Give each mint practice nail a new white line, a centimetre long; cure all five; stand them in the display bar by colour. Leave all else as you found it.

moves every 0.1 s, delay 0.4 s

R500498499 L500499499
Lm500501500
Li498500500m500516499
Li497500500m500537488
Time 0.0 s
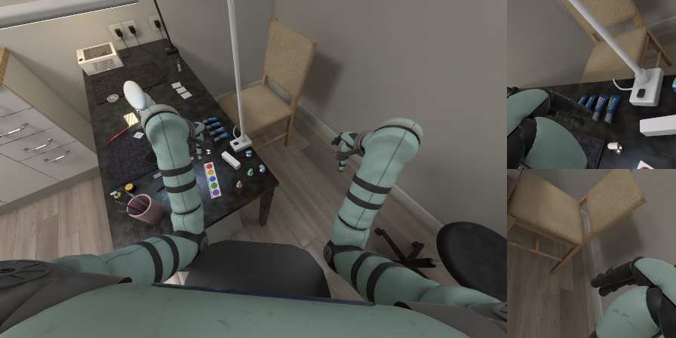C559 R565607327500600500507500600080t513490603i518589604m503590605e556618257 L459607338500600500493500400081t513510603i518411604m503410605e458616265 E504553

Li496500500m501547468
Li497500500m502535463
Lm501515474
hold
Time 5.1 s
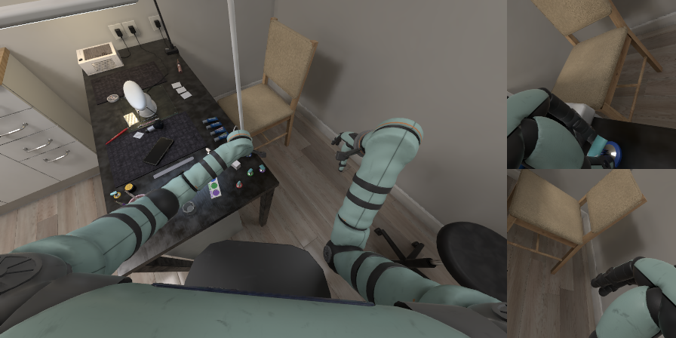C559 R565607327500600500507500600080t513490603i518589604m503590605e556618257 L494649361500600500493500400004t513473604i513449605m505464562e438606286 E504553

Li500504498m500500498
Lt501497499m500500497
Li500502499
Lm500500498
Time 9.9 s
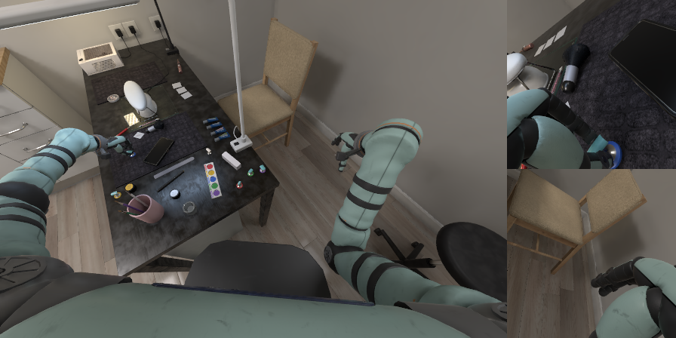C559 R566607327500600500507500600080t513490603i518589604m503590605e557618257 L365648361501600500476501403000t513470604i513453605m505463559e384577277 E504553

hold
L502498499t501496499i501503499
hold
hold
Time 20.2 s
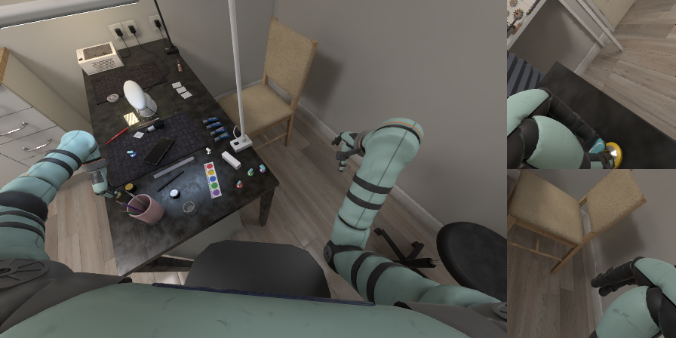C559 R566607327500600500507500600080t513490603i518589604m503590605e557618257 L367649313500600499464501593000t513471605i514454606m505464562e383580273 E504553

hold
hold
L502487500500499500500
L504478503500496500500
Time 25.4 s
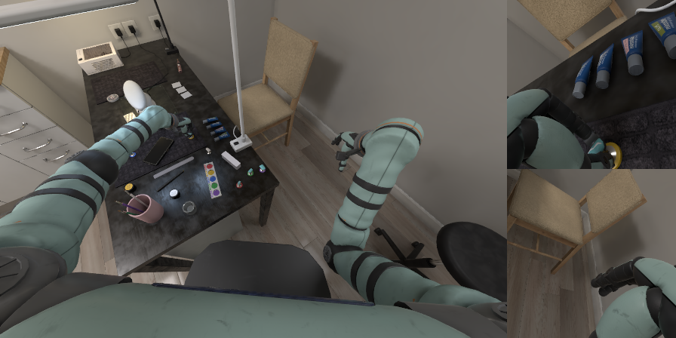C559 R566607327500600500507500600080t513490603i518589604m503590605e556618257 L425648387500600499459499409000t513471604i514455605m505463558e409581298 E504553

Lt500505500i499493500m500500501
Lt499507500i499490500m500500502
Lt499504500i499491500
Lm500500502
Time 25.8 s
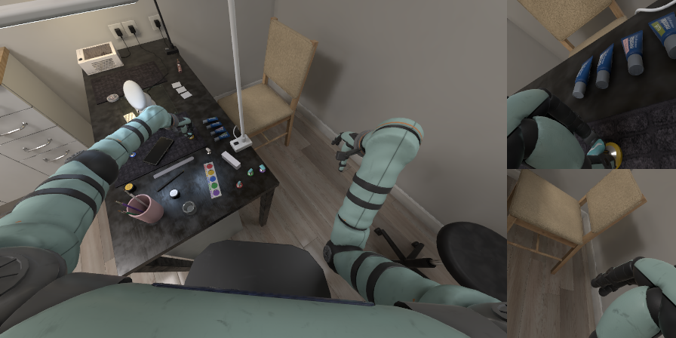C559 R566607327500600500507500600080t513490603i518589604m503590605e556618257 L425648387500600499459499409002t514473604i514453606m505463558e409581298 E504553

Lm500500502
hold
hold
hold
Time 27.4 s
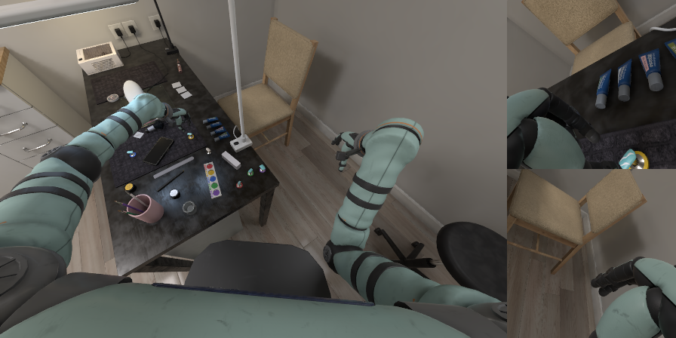C559 R566607327500600500507500600080t513490603i518589604m503590605e556618257 L424636388500600500459499409014t513479604i513442606m505463562e403576297 E504553

L511498493501499500500
L522498486501498500500e491498495
L533499480500497500500
L540499477500497500500
L543498476500497499500
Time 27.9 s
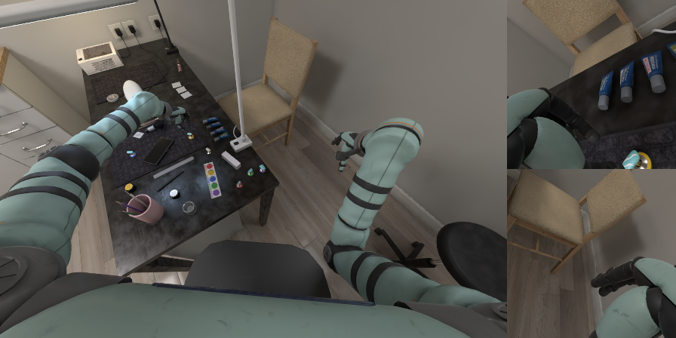C559 R566607327500600500507500600080t513490603i518589604m503590605e556618257 L424635388500600499459499409014t513479604i513442606m505463562e403575297 E504553

L544499475500497499500
L544499474500496500500
L544499474499496500500
L544499475499496500500
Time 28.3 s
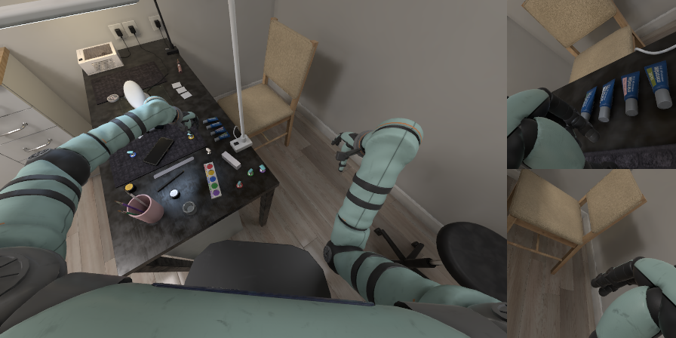C559 R566607327500600500507500600080t513490603i518589604m503590605e556618257 L438635381499600500463500407015t513480604i513441606m505463562e398575294 E504553

L545499475500497500500
L545499475500497499500
L544499475500496499500
L544499475500496500500
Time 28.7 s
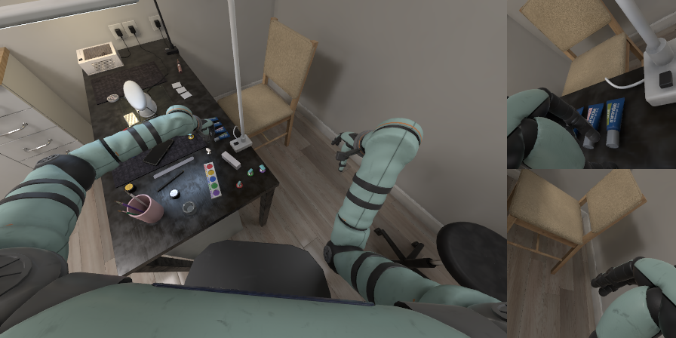C559 R566607327500600500507500600080t513490603i518589604m503590605e556618257 L457636370500600500468500405015t513480604i513441606m505463562e400579293 E504553

L543499475500497500500
L544499475500497500500
L543500475500496500500e532512504
L539499478500497500500
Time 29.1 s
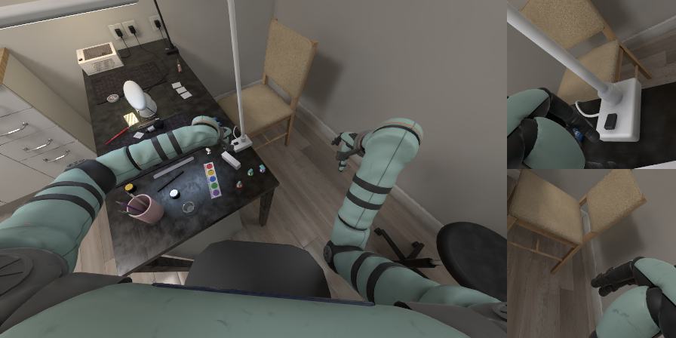C559 R565607327500600500507500600080t513490603i518589604m503590605e556618257 L476636359501600500474500404015t513480604i513441606m505463562e408585294 E504553

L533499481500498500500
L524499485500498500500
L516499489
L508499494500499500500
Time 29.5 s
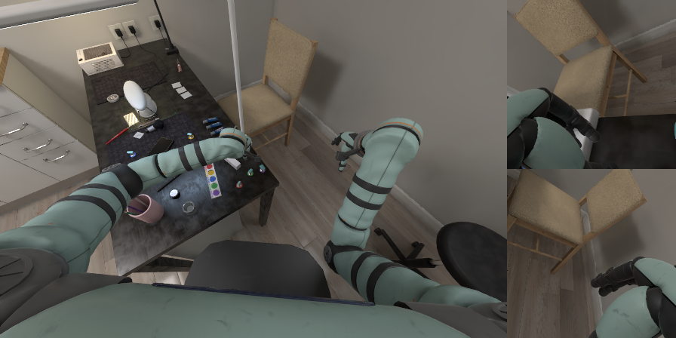C559 R565607327500600500507500600080t513490603i518589604m503590605e556618257 L495636348500600501479501402015t513480604i513441606m505463562e421592296 E504553

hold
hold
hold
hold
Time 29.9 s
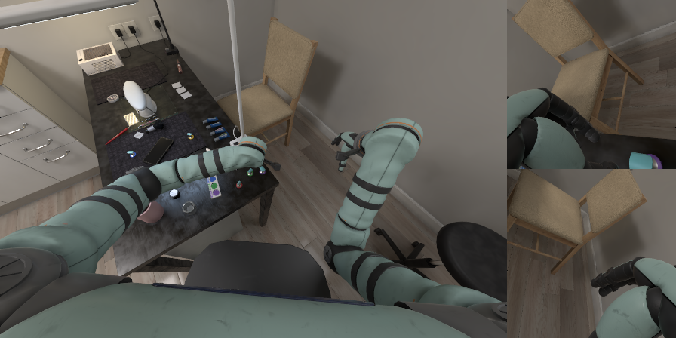C559 R565607327500600500507500600080t513490603i518589604m503590605e556618257 L506636342500600500482501402015t513480604i513441606m505463562e430595296 E504553

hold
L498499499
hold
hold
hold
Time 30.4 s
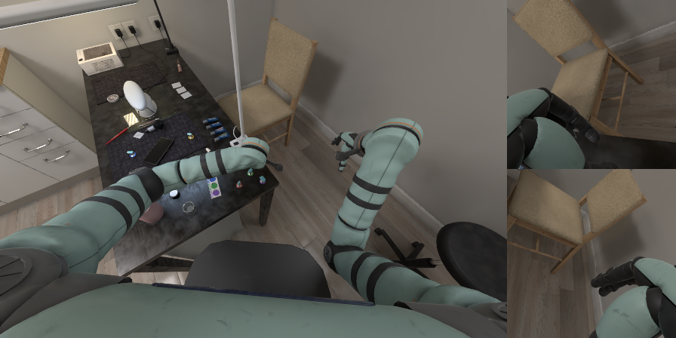C559 R565607327500600500507500600080t513490603i518589604m503590605e556618257 L507636342500600500482500402015t513480604i513441606m505463562e431596296 E504553

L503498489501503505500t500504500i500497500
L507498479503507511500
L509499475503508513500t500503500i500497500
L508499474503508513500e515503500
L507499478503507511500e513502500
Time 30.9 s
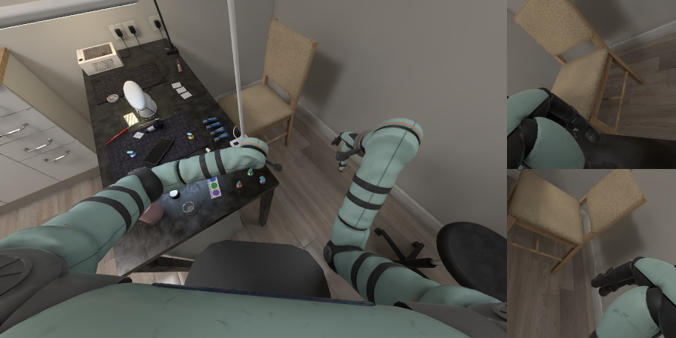C559 R565607327500600500507500600080t513490603i518589604m503590605e556618257 L507637342500600500482500402015t513480604i513441606m505463562e431596295 E504553

L505499484502505508500e511502498
L503498490501502505500
hold
hold
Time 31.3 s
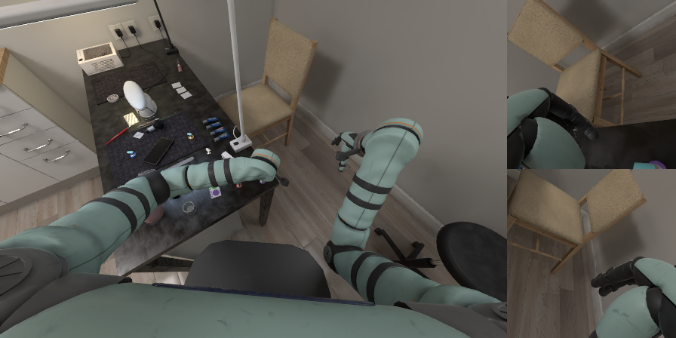C559 R565607327500600500507500600080t513490603i518589604m503590605e556618257 L509637333485599505473501404020t513483604i513438606m505463562e436597295 E504553

hold
L496511500499500499500
L493523501
L495524501
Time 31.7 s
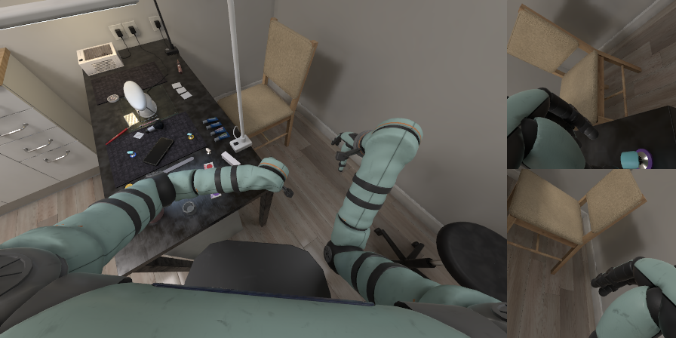C559 R565607327500600500507500600080t513490603i518589604m503590605e556618257 L511637328475596509467500406020t513483604i513438606m505463562e439598294 E504553

L498520500
L499514499
L499509499
hold
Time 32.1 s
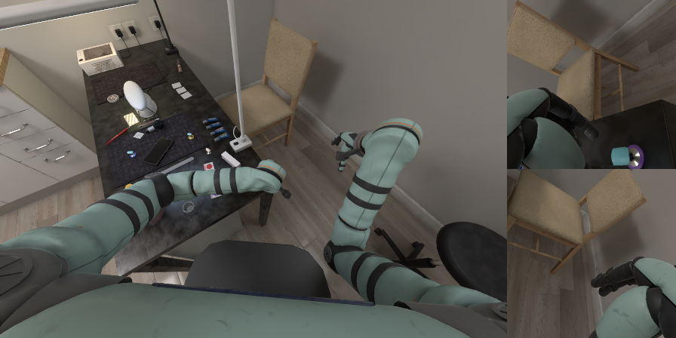C559 R565607327500600500507500600080t513490603i518589604m503590605e556618257 L509642328476597508467499405020t513484604i513438606m505463562e438599293 E504553

L500500499
hold
hold
Lt500497500i500504500
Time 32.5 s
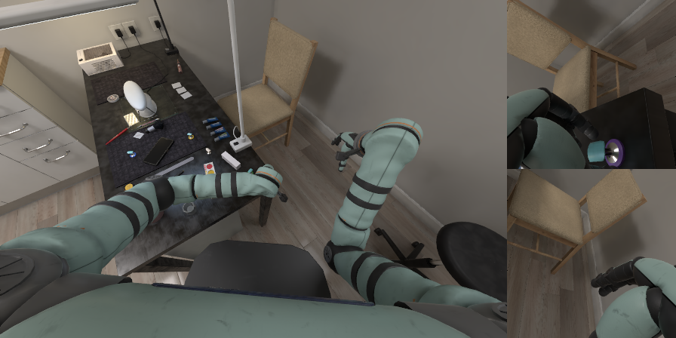C559 R565607327500600500507500600080t513490603i518589604m503590605e556618257 L509649328476597508467499405020t513484604i513438606m505463562e438600292 E504553

Lt500494500i500506500
Lt500495500i500506500
Lt500496500i500506500
Lt500496500i500506500
Li501506500
Lt500496500i501507500
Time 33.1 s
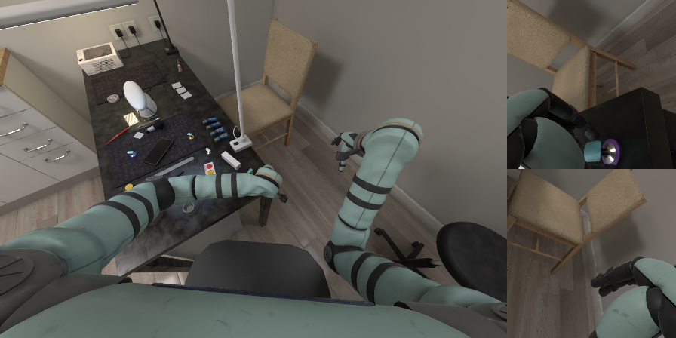C559 R565607327500600500507500600080t513490603i518589604m503590605e556618257 L509650328476597508467500406016t513481604i513441606m505463562e438600292 E504553

Lt500496500i501507500
Lt499496500i500507499
Lt499496500i500506499
Lt500497499
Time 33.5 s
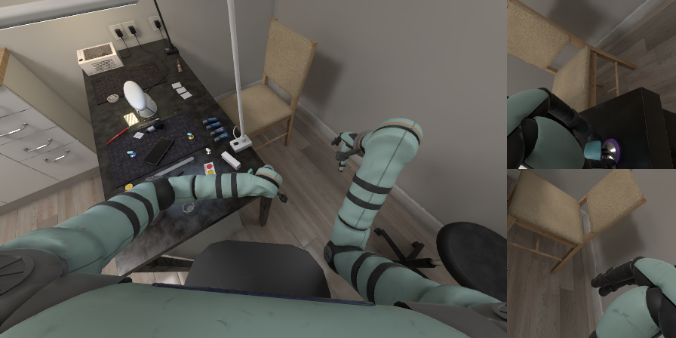C559 R565607327500600500507500600080t513490603i518589604m503590605e556618257 L509650328476597508467500405008t513476604i513448606m505463562e438600292 E504553

Lt501497499i501504499m500500498
hold
Lm500500497
Li500502499
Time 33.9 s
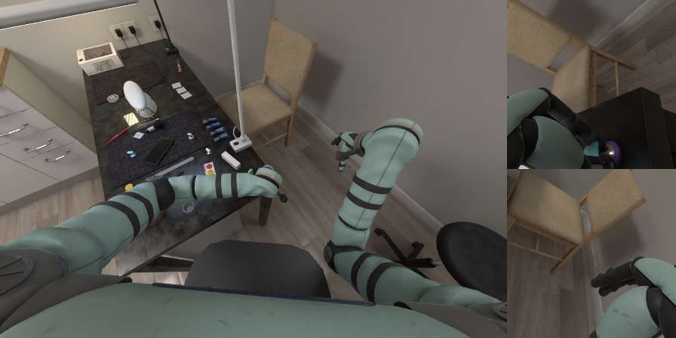C559 R565607327500600500507500600080t513490603i518589604m503590605e556618257 L509650328476597508467500405001t512473605i514455606m505463562e438600292 E504553

hold
hold
L498487500e497495505
L494476503500499500500e494493507
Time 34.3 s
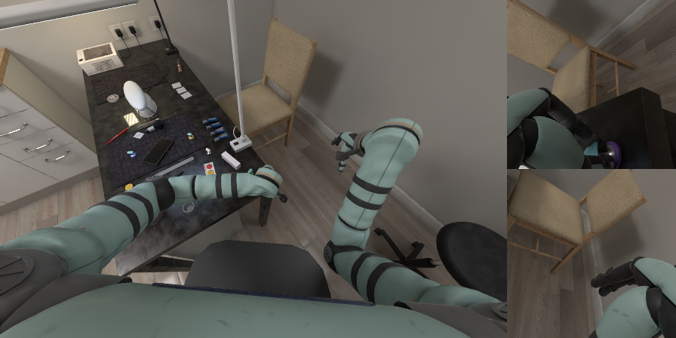C559 R565607327500600500507500600080t513490603i518589604m503590605e556618257 L509650328476597508467500405001t513473604i514455606m505463560e438600292 E504553

L482474511500496500500e486493505
L469477519500493500500e478492504
L460484523500491500500e473491503
L456490526500490500500e472490502
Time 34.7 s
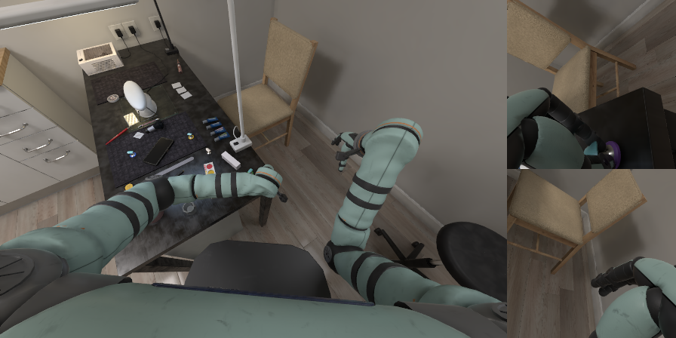C559 R565607327500600500507500600080t513490603i518589604m503590605e556618257 L509649328476597508467499406001t513473604i514455606m505463559e437600293 E504553

L455494527500489500500e473490501
L455497527500489501500e476490501
L455499527500490501500e478489500
L455498527501490500500e479489500
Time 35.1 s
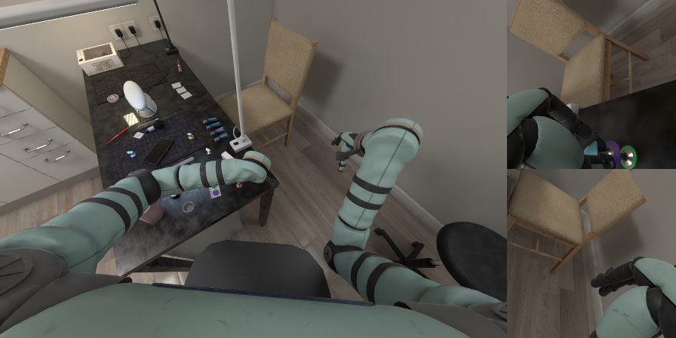C559 R565607327500600500507500600080t513490603i518589604m503590605e556618257 L496639336476597506476500403001t513472604i514455606m505463559e428596295 E504553

L455498527501489500500e482489500
L456499527500489500500e485489500
L456499527500490500500e487489501
L455500527500490501500e489490501
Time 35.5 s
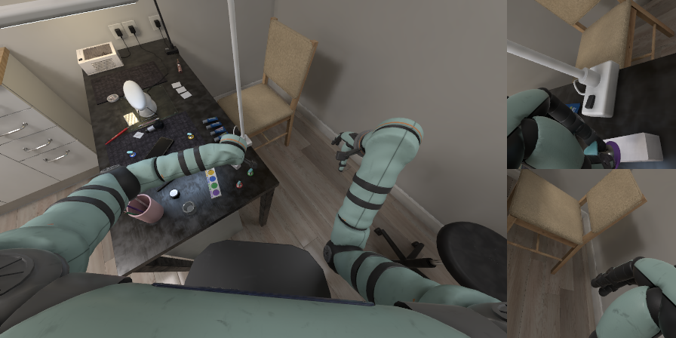C559 R565607327500600500507500600080t513490603i518589604m503590605e556618257 L477638348475597501492499400001t513472604i514455606m505463559e417591295 E504553

L455502527501490501500e493491502
L457505526501490500500
L462510523501491500500
L470514518501493501500
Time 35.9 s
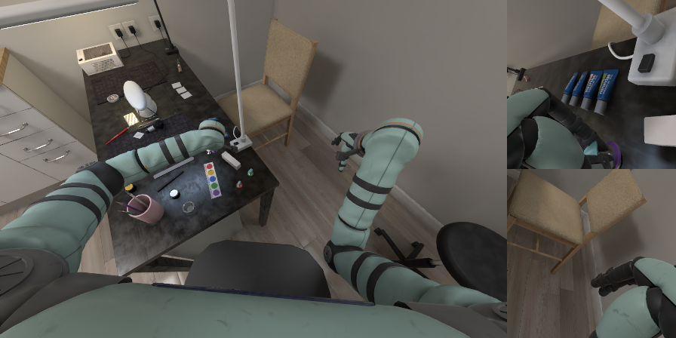C559 R565607327500600500507500600080t513490603i518589604m503590605e556618257 L459638359475597497507499400001t513472604i514455606m505463559e409586294 E504553

L483516510500496501500
L494515503
L500511500501500500500
L501506498
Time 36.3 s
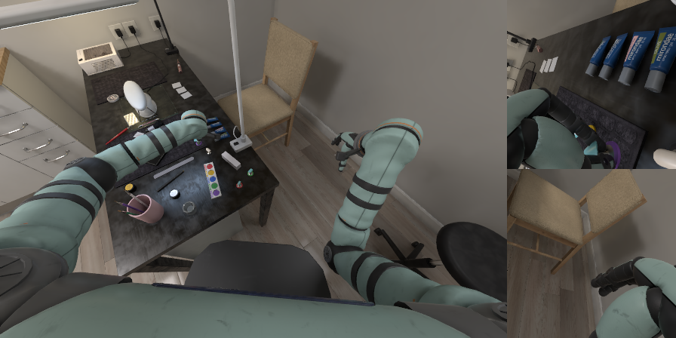C559 R566607327500600500507500600080t513490603i518589604m503590605e556618257 L438641372476597493523499403001t513472604i514455606m505463559e407583295 E504553

L500502498
hold
hold
L501499499
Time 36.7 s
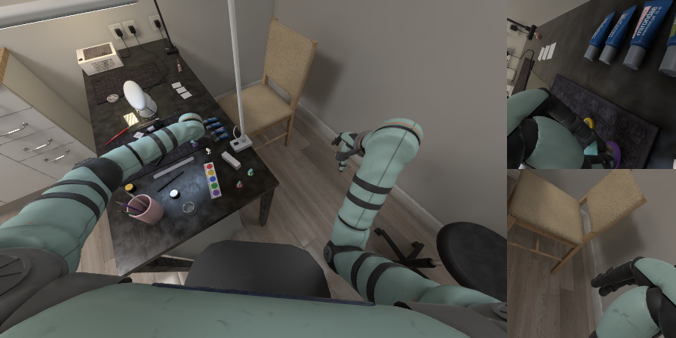C559 R565607327500600500507500600080t513490603i518589604m503590605e556618257 L433648375475597492527499404001t513472604i514455606m505463559e410585296 E504553

hold
L501499499
hold
L501499499
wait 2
